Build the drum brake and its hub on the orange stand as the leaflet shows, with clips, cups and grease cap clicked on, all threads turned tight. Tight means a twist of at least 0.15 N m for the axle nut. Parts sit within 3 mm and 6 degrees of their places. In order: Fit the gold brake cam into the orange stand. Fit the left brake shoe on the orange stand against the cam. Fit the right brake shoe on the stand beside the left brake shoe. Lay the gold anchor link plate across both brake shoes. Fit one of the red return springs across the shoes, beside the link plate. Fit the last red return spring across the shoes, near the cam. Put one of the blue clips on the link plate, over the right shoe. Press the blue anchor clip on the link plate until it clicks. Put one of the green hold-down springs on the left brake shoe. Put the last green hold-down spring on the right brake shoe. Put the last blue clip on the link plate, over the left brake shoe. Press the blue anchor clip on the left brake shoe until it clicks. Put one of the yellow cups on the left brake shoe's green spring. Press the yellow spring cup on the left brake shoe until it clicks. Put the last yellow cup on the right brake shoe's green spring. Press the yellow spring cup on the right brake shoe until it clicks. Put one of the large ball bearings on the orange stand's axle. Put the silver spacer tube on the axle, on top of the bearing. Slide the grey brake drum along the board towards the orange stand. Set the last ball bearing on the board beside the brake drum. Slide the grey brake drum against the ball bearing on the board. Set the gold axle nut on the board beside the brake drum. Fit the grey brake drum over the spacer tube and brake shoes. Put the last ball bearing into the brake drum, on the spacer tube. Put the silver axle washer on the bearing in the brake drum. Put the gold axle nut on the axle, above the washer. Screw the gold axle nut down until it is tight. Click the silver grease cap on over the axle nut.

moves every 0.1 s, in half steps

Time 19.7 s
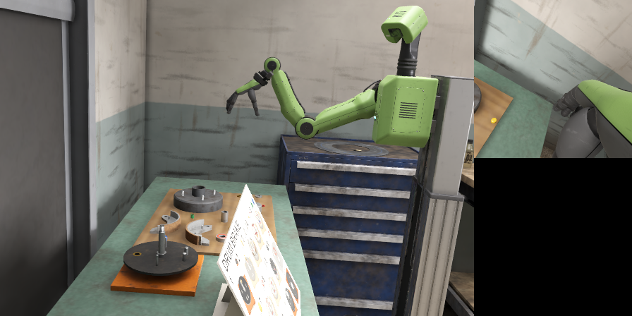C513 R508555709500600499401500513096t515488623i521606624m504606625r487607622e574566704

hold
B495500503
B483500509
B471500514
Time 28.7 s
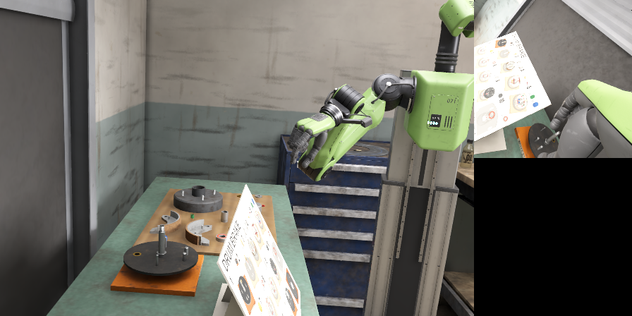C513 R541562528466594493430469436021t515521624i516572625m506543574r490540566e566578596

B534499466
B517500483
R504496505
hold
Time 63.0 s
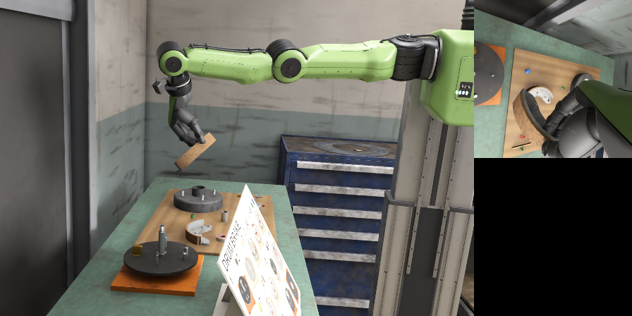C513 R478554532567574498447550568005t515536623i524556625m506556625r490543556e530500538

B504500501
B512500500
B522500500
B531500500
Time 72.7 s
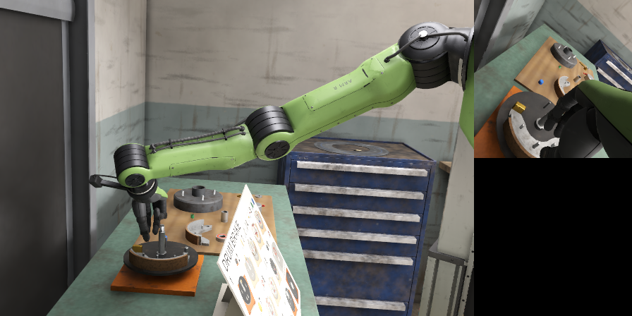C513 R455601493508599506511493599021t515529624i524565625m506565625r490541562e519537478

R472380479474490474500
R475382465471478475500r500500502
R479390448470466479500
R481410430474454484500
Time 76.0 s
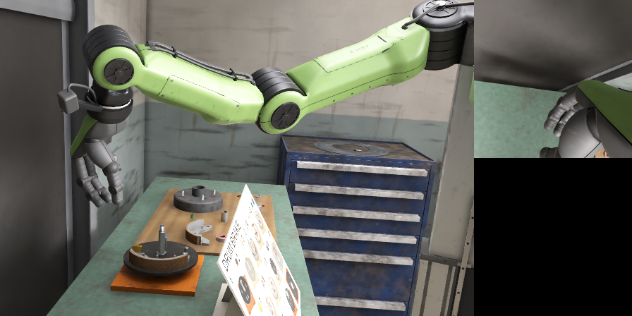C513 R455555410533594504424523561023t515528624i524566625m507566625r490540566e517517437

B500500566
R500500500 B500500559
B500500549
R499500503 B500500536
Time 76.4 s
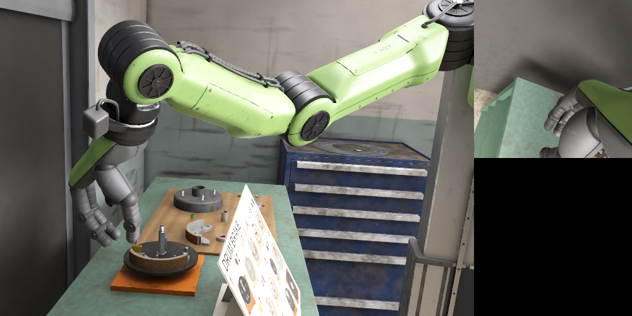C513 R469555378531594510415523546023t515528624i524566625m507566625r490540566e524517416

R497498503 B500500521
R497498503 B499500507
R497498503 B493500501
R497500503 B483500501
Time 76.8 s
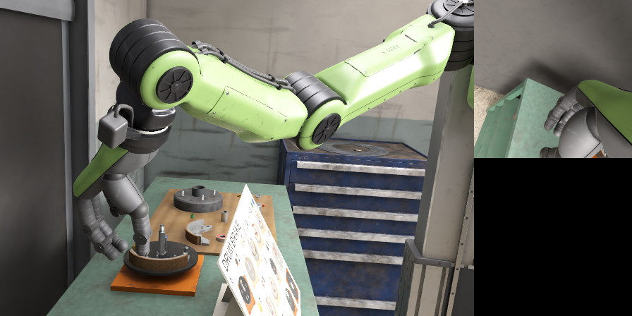C513 R472555372531594512413523543023t515528624i524566625m507566625r490540566e526517413

B472500503
B463500505
B455500507
B448500509
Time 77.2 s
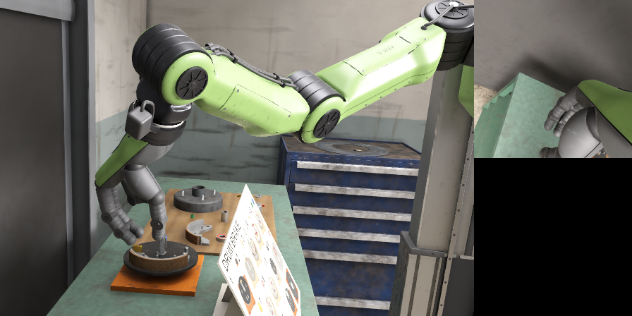C513 R474555383531594512412523542023t515528624i524566625m507566625r490540566e529516426

B442499510
B437499510
B433499509
B432500509
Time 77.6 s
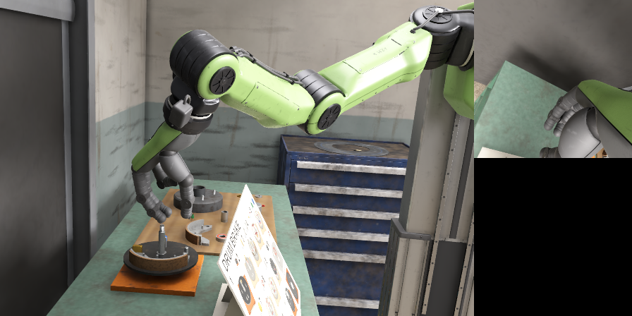C513 R481555407530594513411523539023t515528624i524566625m507566625r490540566e534516450

B432499510
B434499511
B437499509
B441500507
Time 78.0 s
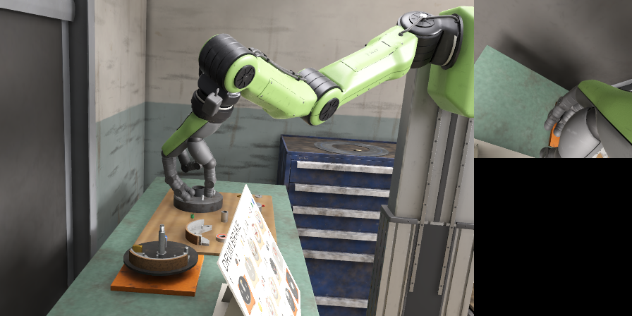C513 R488555432530594513410523536023t515528624i524566625m507566625r490540566e539516475

B447500507
R500500500 B454500508
B462500507
B472500505
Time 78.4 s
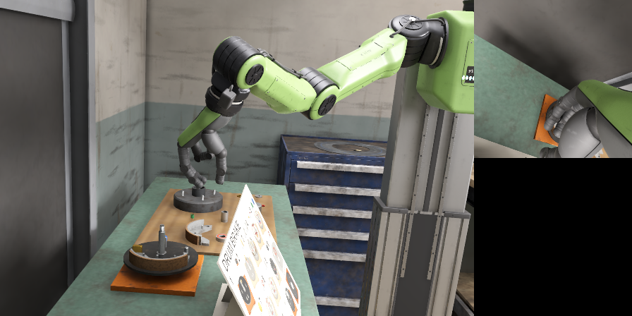C513 R491555450530594514409523535023t515528624i524566625m507566625r490540566e541516494

B482500503
B492500501
hold
hold
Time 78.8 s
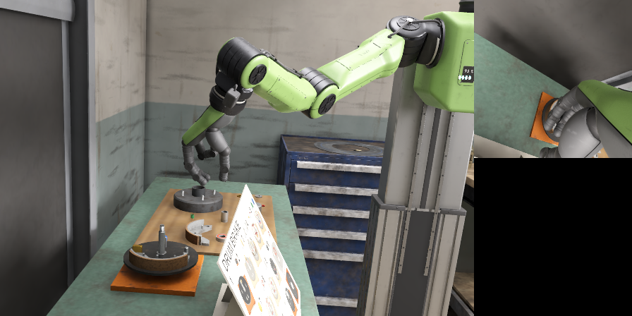C513 R492555453530594514409523534023t515528624i524566625m507566625r490540566e542516498

R475528508501496508500 B500500500
R451554524500492515500
R442564532500488517500
R439566535501486519500
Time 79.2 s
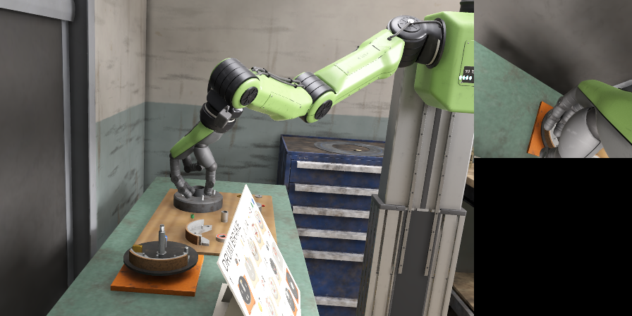C513 R483564457521597516406515529023t515528624i524566625m507566625r490540566e541520502

R432572540501484523500
R425576549501482525500
R422574559502478527500
R421570566502474527500
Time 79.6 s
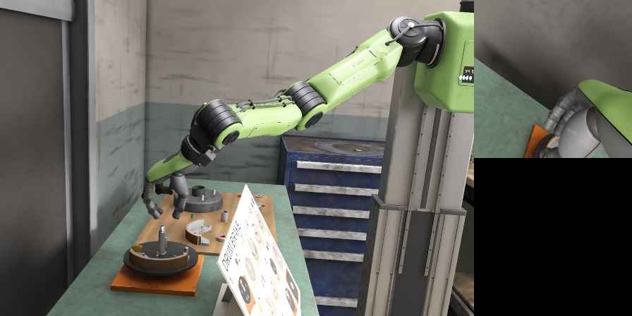C513 R467580468501598519401498515023t515528624i524566625m507566625r490540566e538526512

R422568574502470527500
R422562580502468527500
R427556587504462526500
R430548596506458526500
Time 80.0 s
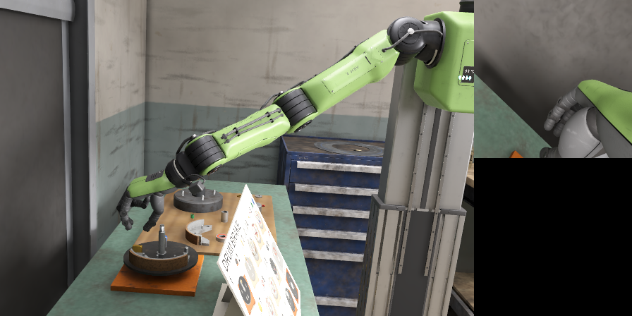C513 R449594485477595520403479491023t515528624i524566625m507566625r490540566e535530527

R440542605504452522500
R452532612505446517500
R469522613506444510500
R486514611508444503500
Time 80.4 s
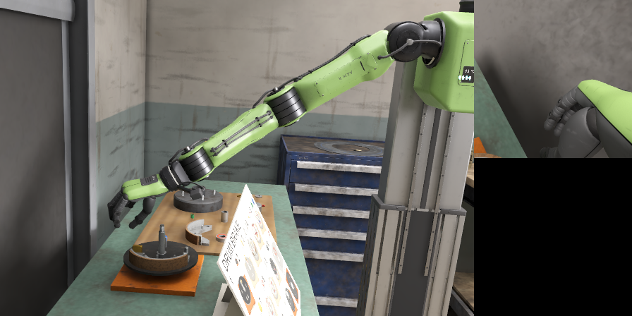C513 R438602508459591511417468454023t515528624i524566625m507566625r490540566e532529547

R505508606508448493500
R521506601507454486500
R535506600509460479500
R551506607508468471500
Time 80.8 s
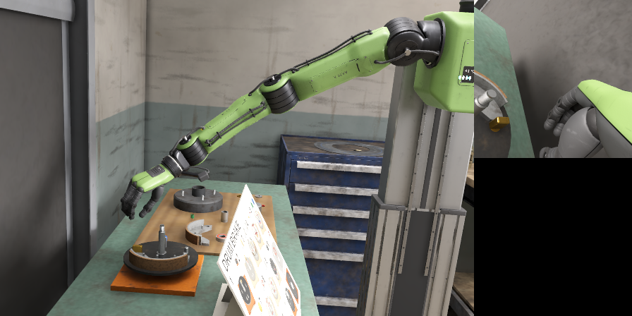C513 R441604530465594503436479426023t515528624i524566625m507566625r490540566e530522562

R560506608507480463500
R566510607508496460500
R567518598508514460500
R564528591508534465500
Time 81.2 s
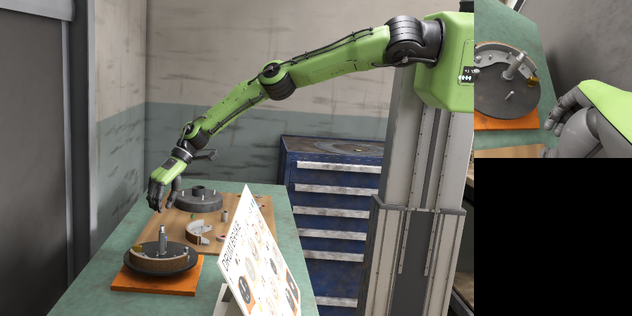C513 R454606551488599506439498421023t515528624i524566625m507566625r490540566e529513573

R554534578505548474500
R541538561501556487500
R530538544499558496500
R525536531497558503500
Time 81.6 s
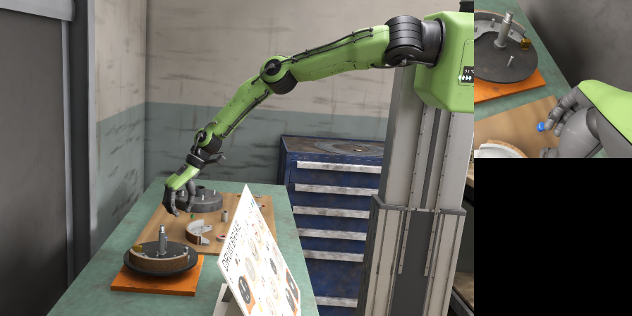C513 R466615568508599508412510453023t515528624i524566625m507566625r490540566e531511580

R521530520497552508500
R516520513497540508500
R511512506498526507500
R505504502
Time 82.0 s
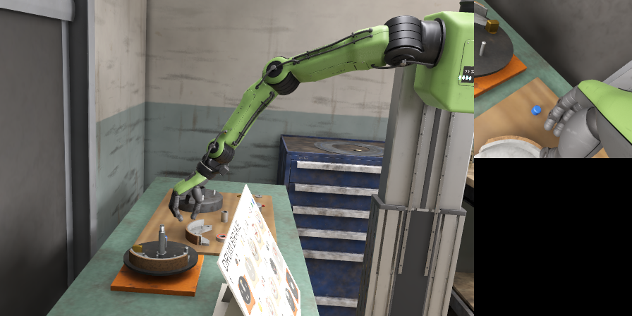C513 R469620571504600503402504482023t515528624i524566625m507566625r490540566e533512583

R502500499500502500500
hold
hold
R501526497497498503500
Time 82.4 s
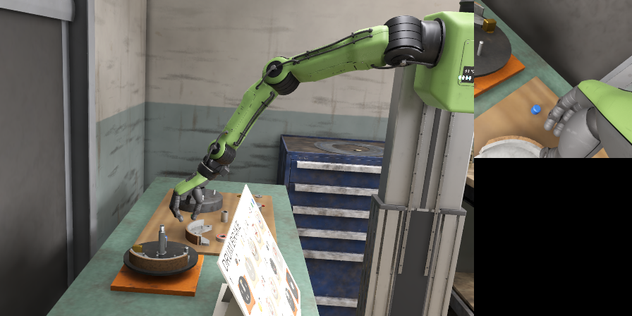C513 R469620571504600503402504483023t515528624i524566625m507566625r490540566e533511583

R503550497493496505500
R506550498495496504500
R501534497498496505500
R499518498
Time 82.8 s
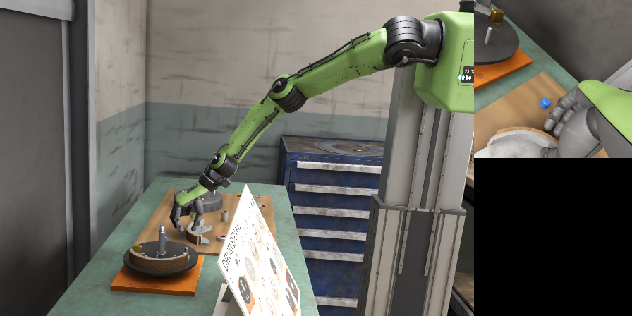C513 R469629570501600500402501480023t515528624i524566625m507566625r490540566e539525582

hold
hold
R501500502500500500500t500503500i499497500m500496500
Rt500504500i500496500m500495500
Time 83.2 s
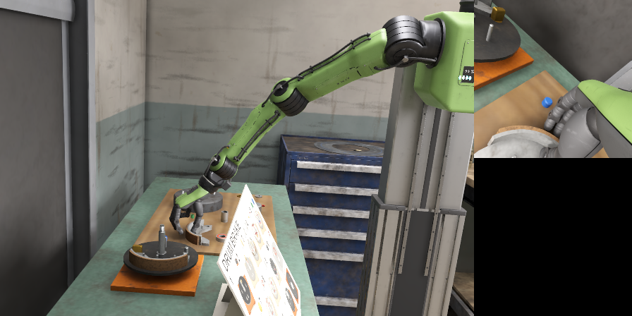C513 R469630570500600500402500480021t515529624i524565625m507565625r490540566e540526581

R502500499t500504500i500496500m500495500
Rt500503500i500496500m500495500
Rt500503500i500496500m500495500
Rt500503500i500496500m500496500
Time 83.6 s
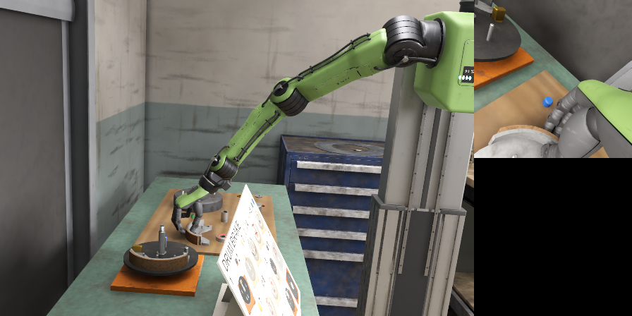C513 R469630570500600500402500480011t515533624i524560625m507558625r490540566e540526581

Rt500503500i500496500
Rt500500501i500501500
Rt501508498i499497499m499495498r500500499
Rt502517494i498493497m499491496r500500497
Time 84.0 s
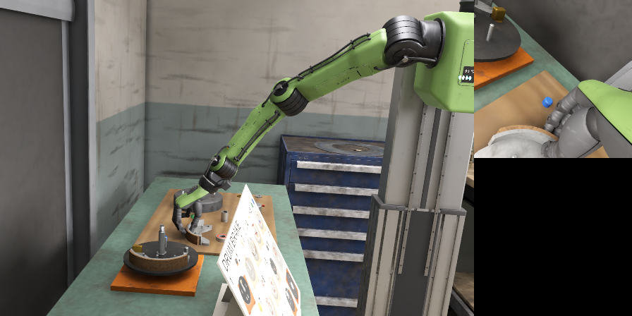C513 R469630570500600500402500480007t515536625i524558625m506557626r490540566e540526581

Rt502518492i498491497m499490495
Rt502516493m500490495r500500497
Rt501515495m500491496r500500497
hold
